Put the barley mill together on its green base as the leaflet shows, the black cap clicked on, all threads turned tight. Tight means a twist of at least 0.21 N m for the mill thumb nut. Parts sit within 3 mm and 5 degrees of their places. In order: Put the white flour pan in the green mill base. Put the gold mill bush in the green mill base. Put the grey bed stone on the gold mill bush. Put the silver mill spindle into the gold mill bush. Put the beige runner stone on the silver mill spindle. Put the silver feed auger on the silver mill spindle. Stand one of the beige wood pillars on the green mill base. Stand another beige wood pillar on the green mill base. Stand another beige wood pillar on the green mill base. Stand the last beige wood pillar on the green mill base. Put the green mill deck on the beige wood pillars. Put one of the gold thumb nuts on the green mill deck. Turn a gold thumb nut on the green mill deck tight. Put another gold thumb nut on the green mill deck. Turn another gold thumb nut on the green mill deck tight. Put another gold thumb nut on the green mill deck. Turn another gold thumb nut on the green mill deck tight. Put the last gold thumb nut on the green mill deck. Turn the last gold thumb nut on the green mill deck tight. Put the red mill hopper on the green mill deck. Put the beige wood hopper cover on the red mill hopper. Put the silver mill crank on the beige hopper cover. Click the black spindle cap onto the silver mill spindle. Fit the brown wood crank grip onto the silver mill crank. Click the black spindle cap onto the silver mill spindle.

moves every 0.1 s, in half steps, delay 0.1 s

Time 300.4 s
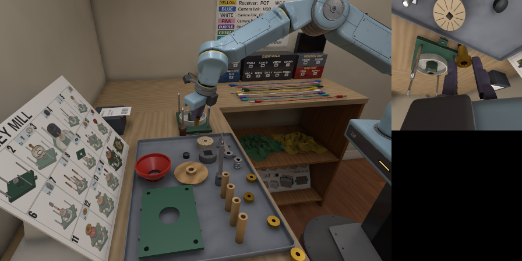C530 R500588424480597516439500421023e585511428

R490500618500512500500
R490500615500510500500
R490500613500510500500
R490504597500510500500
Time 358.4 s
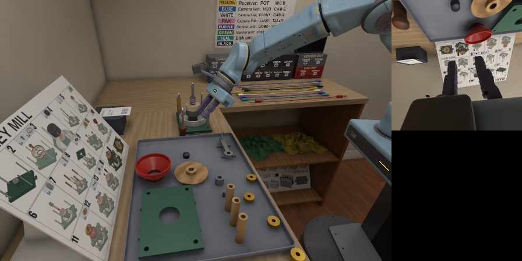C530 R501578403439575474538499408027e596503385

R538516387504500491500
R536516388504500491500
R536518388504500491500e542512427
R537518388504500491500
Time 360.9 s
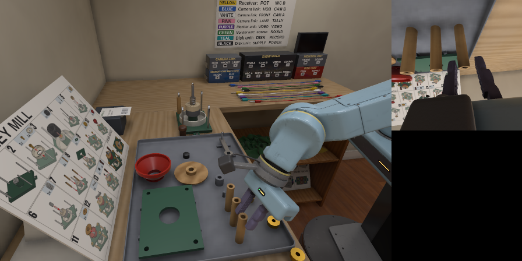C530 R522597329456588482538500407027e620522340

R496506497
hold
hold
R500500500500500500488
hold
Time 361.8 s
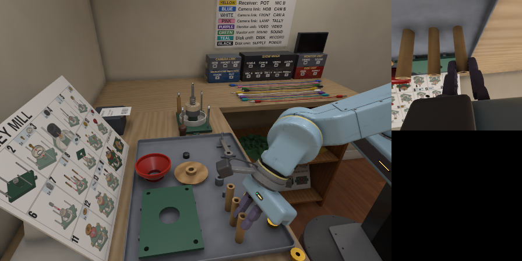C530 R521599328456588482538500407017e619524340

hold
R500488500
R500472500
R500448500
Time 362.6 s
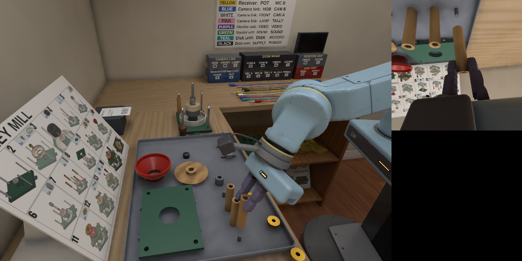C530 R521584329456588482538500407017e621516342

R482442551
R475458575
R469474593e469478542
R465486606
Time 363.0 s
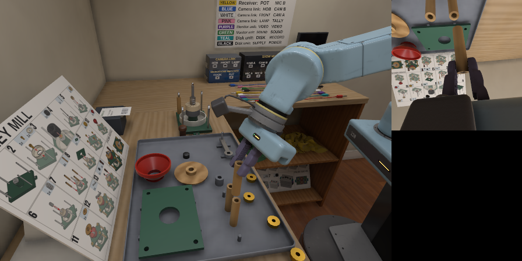C530 R517572340456588482538500407017e619508348

R464490613
R464492612
R462494613
R463494614
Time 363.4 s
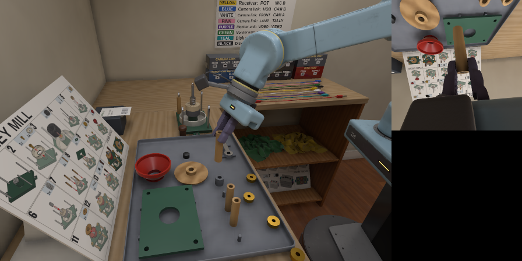C530 R509570363456588482538500407017e610505360

R464492613
R464492613
R462494613e453512567
R462494617e453518572
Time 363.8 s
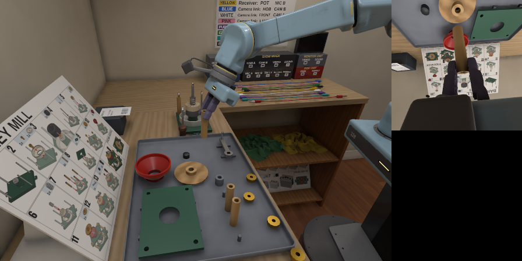C530 R502568385456588481538499407017e600504375

R464494613
R464494613
R463494614
R462494613
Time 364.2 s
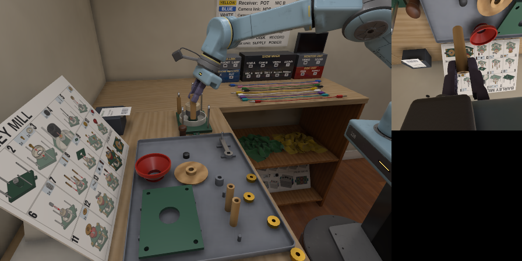C530 R493567413456588482538500407017e590508392

R464494609
R470498594
R475502578
R484514545
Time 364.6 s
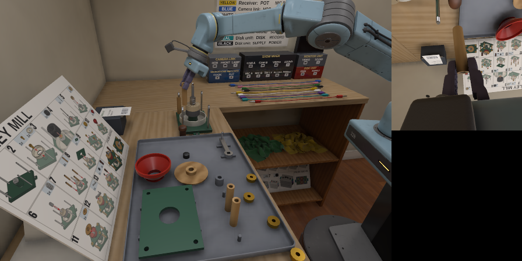C530 R485566436456588482538499407017e582516412

R494522517
R498516501
hold
hold
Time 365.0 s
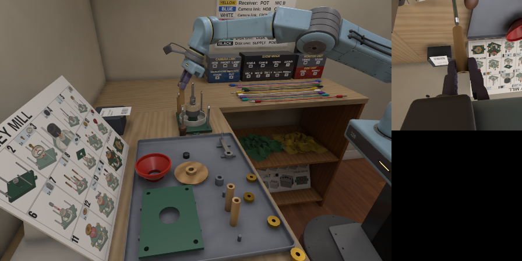C530 R483569442455588482538500407017e580521418

hold
R502504499
R502510499
R499512498
R500512500
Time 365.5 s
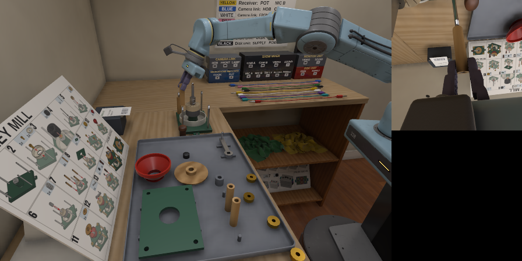C530 R483570442455588481538500407017e580521418

R500512500
R500510500
hold
hold
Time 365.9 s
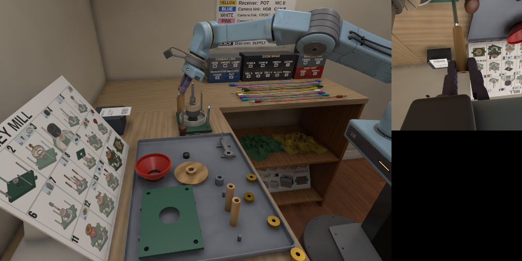C530 R483573442455588482538500407017e580522417

hold
R500512500
R500526500
R500548500
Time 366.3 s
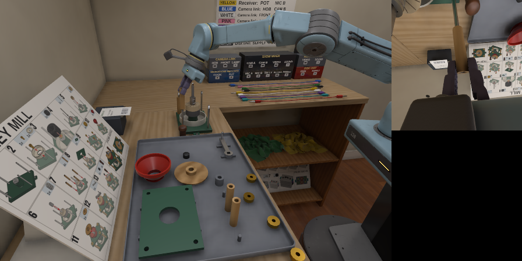C530 R483574442456588482538500407017e580522417

R500560500
R500568500e490532490
R500566500
R500558500
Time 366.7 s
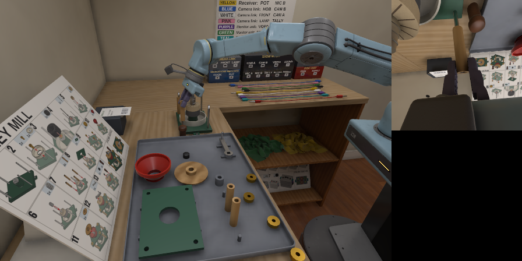C530 R483587442456588482538500407017e578527416

R501544502
R500526500
R500516500
hold
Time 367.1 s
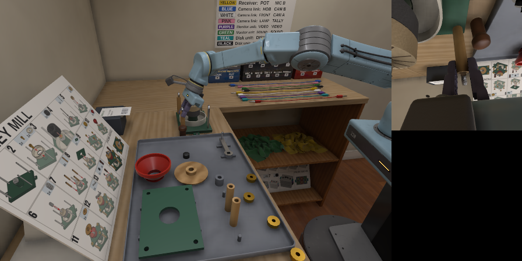C530 R483596442455588482538500407017e577532416

R500502500
hold
hold
R500500500500500500510
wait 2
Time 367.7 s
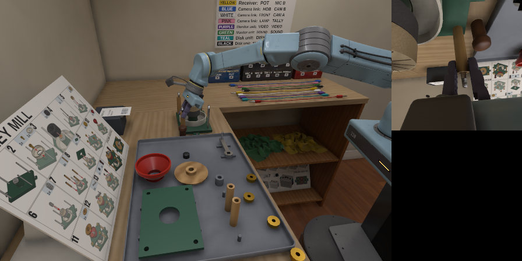C530 R483596442455588482538500407021e576532416

R500500500
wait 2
R499496503
R499490503
R499480503
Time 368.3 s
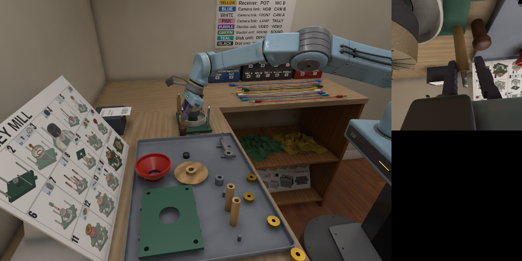C530 R483596442455588482538500407027e576532416

R500470500
R501452497
R505436488
R514440460501500497500
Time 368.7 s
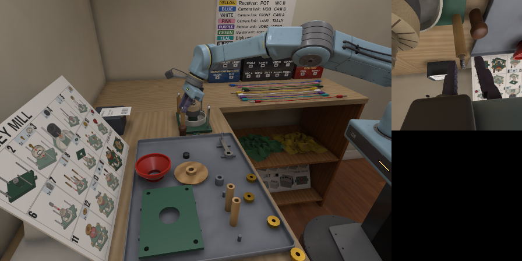C530 R483588442455588482538500407027e577529416

R526460431502500495500
R533486406502500495500
R538502399502500495500
R540510395503500494500e530476406
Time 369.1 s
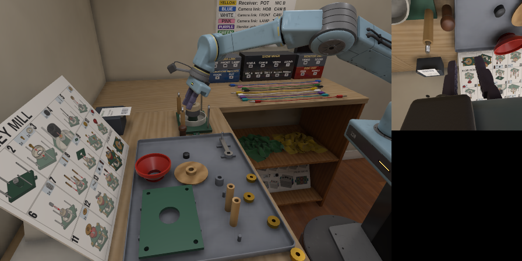C530 R489581426458589482538499407027e582518404

R539510394503500494500
R540510391503500494500
R540510395503500494500
R540510395502500495500
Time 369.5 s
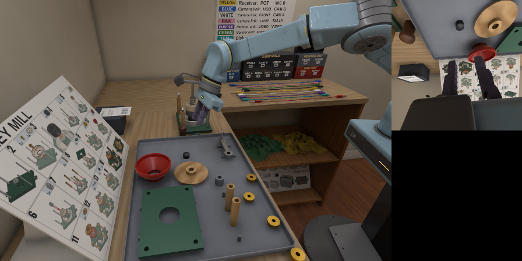C530 R498583403462591484538500407027e589513385

R540510391502500495500
R540510391503500494500
R539510394502500492500
R539510394501500493500e542512431
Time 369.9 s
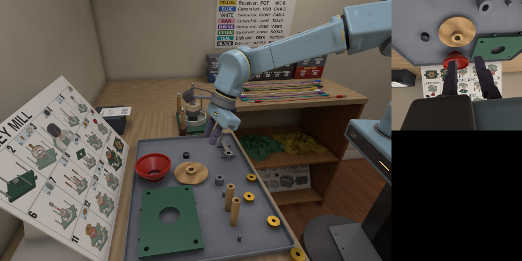C530 R507585380466593486538500407027e598512369

R541510393502500495500e543514433
R541510393503500494500
R540510398
R535508410503500496500
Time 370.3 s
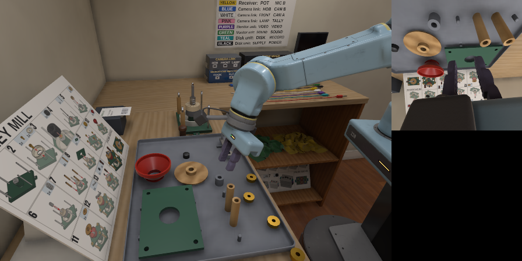C530 R516587357470595487538500407027e607514355

R529508420502500495500
R521504443
R512504468
R506500485
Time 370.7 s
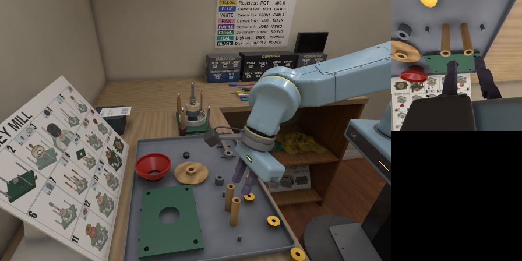C530 R522588342473596488538500407027e613517347

hold
R500500500
hold
R500502500
R497508499
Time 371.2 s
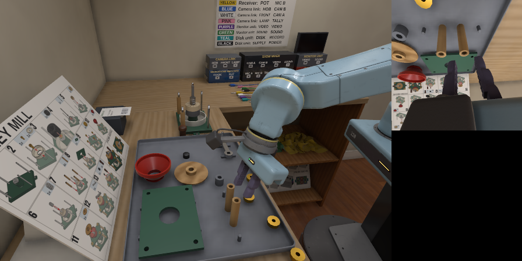C530 R522589341473596488538499407027e614517346

R496516497
R493528495
R490534494
R490536494
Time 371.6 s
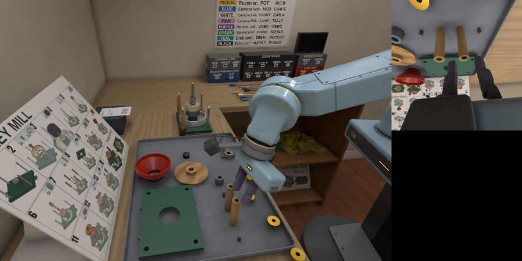C530 R521593340473596488538499407027e613520346

R492530493
R496522493
R497516495
hold
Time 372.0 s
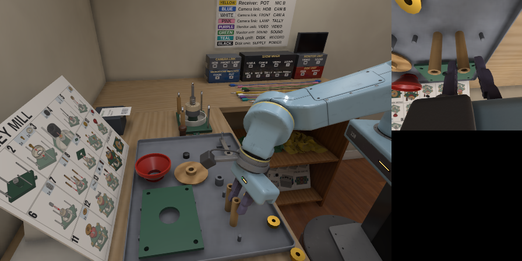C530 R520599339473596488537499407027e611525346

R500502500
R500500500500500500488
hold
hold
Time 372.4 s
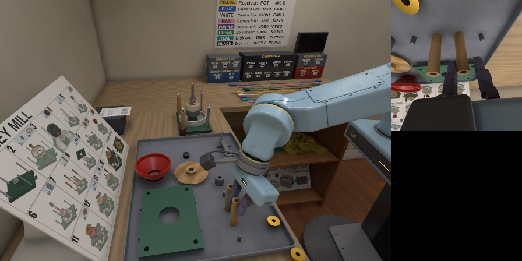C530 R519599338473596488538499407022e610525346

hold
R500500500500500500496
hold
hold
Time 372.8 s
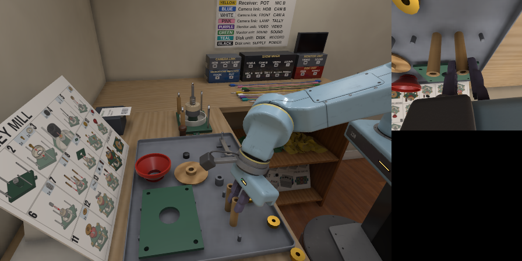C530 R519599338473596488537499407017e610525346

R500488500
R500472500
R500448500
R501432502
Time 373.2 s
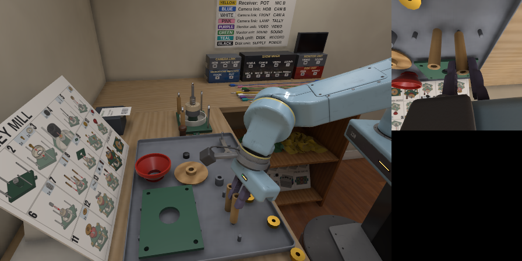C530 R519595339473596488537499407017e611524346

R500424509
R497426520
R495432537e502466520
R495446553
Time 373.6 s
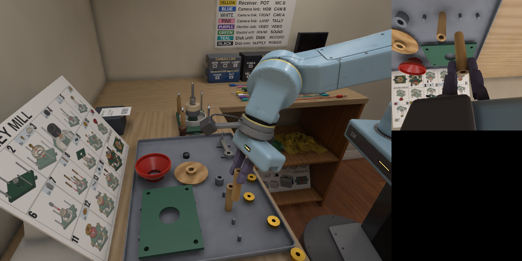C530 R519579341473595488538499407017e612515349

R492460576502504499500
R487474596502506499500
R486488611500504500500
R485492618500504500500
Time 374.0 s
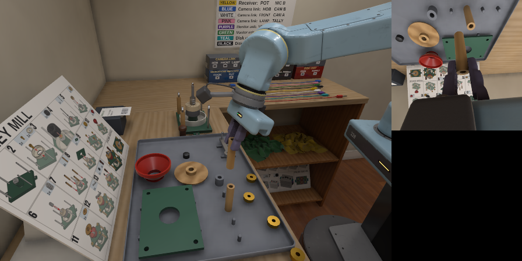C530 R517572359473596490535500406017e611509355

R488494619500506500500
R488494619
R487494617500504500500
R484494621500504500500
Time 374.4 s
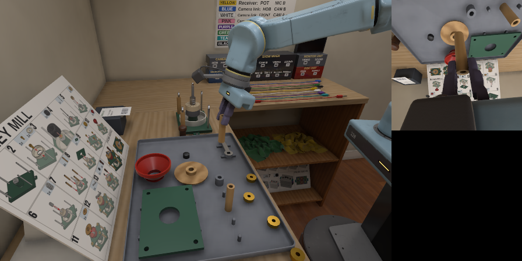C530 R514570385472596490533500405017e605503367

R484496621500504500500e465498561
R487494621500504500500e465502561
R487494617500504500500e468502566
R487494617500504500500
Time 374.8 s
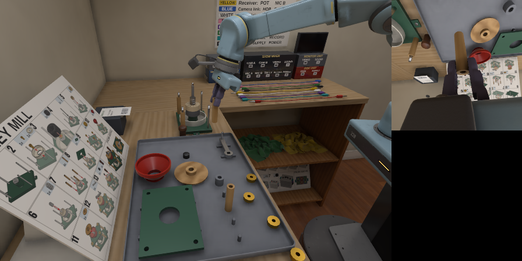C530 R511569411472596491530499404017e598502380

R485494622500504500500
R486494620500504500500
R487496617501504502500
R486496620501506502500
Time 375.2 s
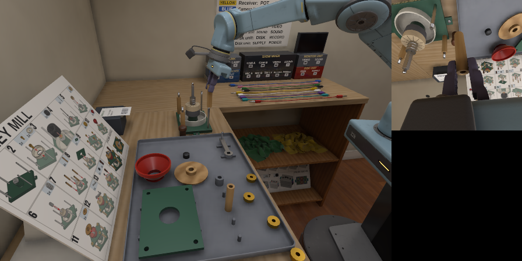C530 R508568436472596492527500404017e591504397

R486494620
R486494620500504500500
R486494620500504500500
R485496613500504500500
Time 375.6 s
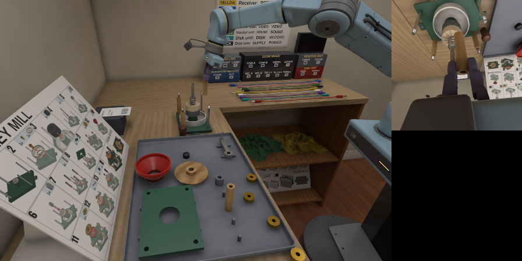C530 R505566462471596493523500403017e586509416

R488498603500504500500
R492504580
R496514546501502502500
R497522515
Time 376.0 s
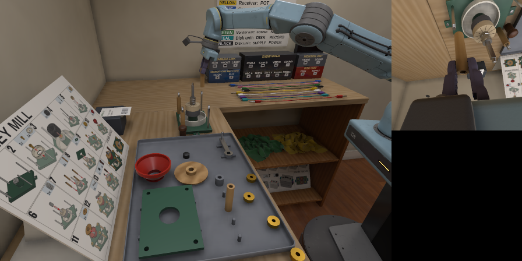C530 R502567483471596493521500402017e583518437

R498516501
R500506500
hold
hold
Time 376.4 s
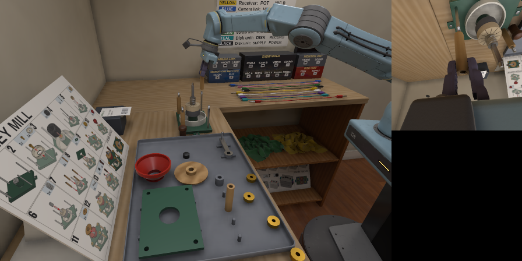C530 R502569483471595494521500402017e583520438

R500506500
R500510500
R499512498
R500510500
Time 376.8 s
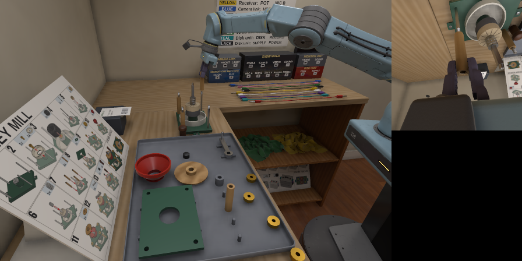C530 R502571483471595494521500402017e583520438

R500510500
R500510500
R500508500
hold
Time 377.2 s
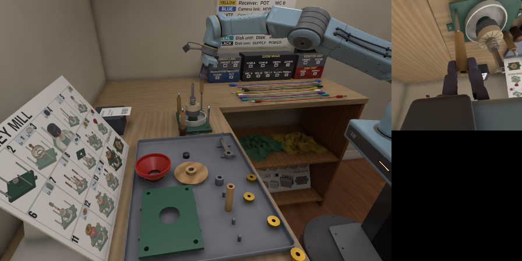C530 R502573483471595494521500402017e582521438

hold
hold
R500512500
R500526500
R500546500e488522491
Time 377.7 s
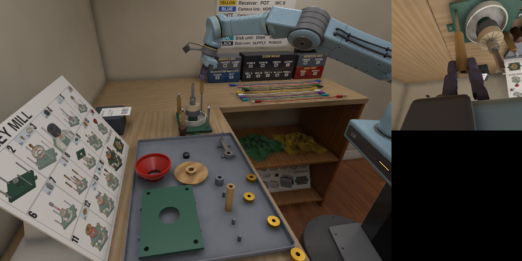C530 R502574483471595494521500402017e582521438

R500560500
R500570500
R500566500
R500556500
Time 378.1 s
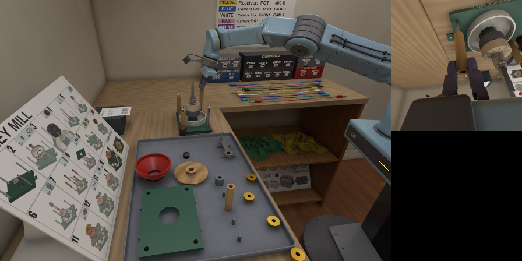C530 R502584483471595494521500402017e580526436

R499544498
R500528500
R502518499
hold
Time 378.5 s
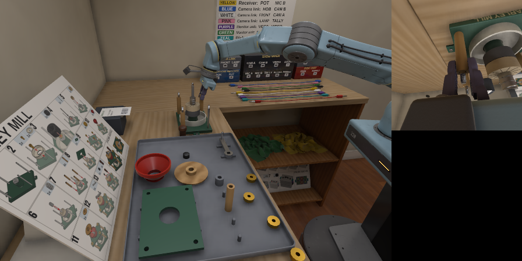C530 R502596483471595494521500402017e578531436

hold
hold
R500502500499500498510
hold
R500500500500500500500
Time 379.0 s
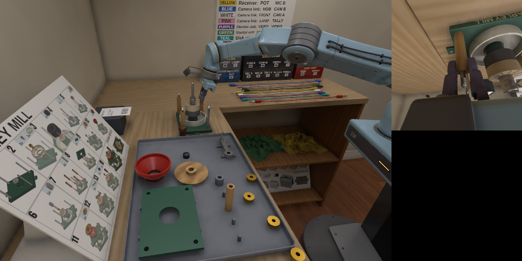C530 R502597483471596494521500402017e578531436

hold
hold
hold
R498496501
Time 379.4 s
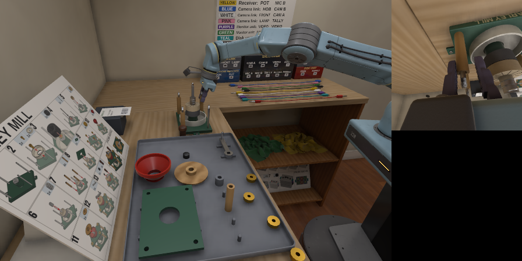C530 R502597483471596494521500402027e578531436

R497490504
R500480504
R501468502
R502444492
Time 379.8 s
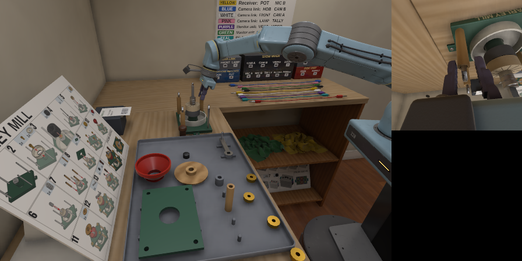C530 R502594484471595494521500402027e579531437

R502430478
R506440444501500497500
R511466412501500493500
R511492389502500492500
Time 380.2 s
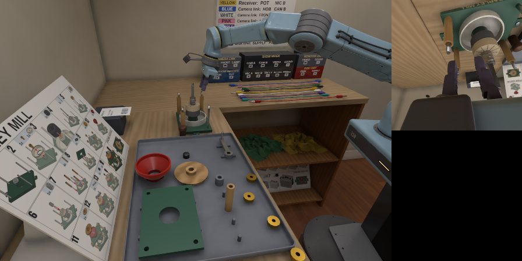C530 R503581475472596494521500402027e581522431

R515504382502500492500
R515508375501500490500e511482396
R515508378501500490500e514490401
R515510378502500492500e517492406
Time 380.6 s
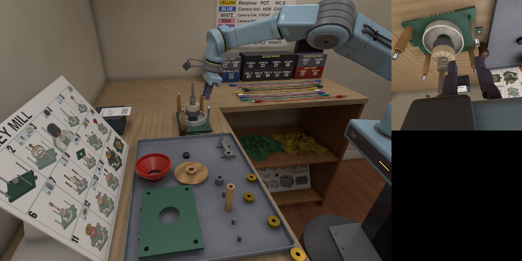C530 R506582449478598495521500402027e583515410

R516510379501500493500e521494413
R514510376501500493500
R513508379502500492500
R516508379502500492500
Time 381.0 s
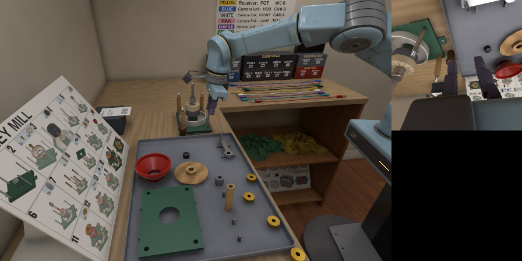C530 R509584423484599496521500402027e587514390

R515510375501500490500
R515510378501500490500
R513510379501500493500
R514508376501500493500
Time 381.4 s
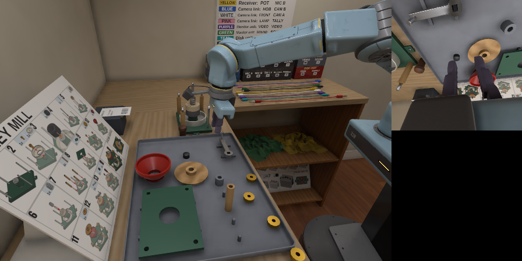C530 R513586396490600498521500402027e592516375

R515508378502500492500
R515508378502500492500
R514508380501500493500
R512508390501500493500
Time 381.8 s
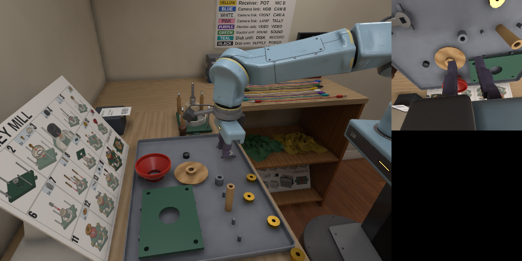C530 R516588370496600499520500402027e597521363

R511508405501500493500
R509506433
R506502458
R501500481
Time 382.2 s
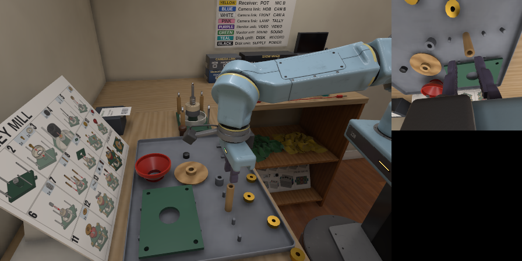C530 R518589352500600500520500402027e599527358

R500500496
hold
hold
R500512500
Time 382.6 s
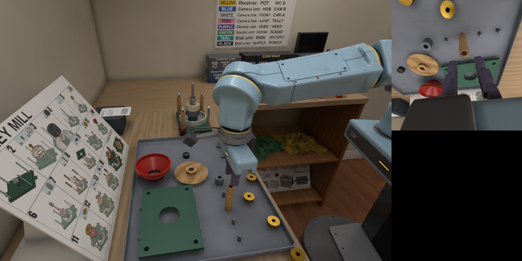C530 R518589350500600500520500402027e599527357

R499526498e496520493
R500538496
R502540495
R503532496
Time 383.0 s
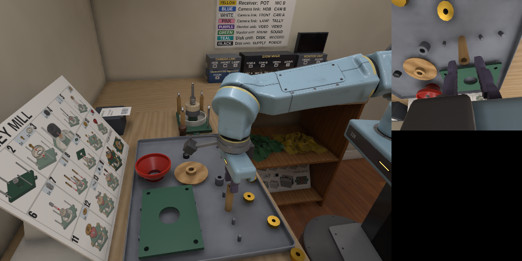C530 R518595350500600500520500402027e598531356

R501522497
R501512497
hold
hold
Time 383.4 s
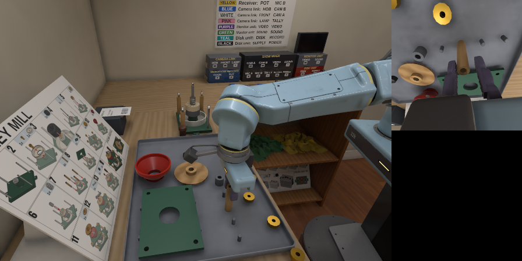C530 R519599349500600500520500402027e598533355

R500498500499500498488
hold
hold
hold
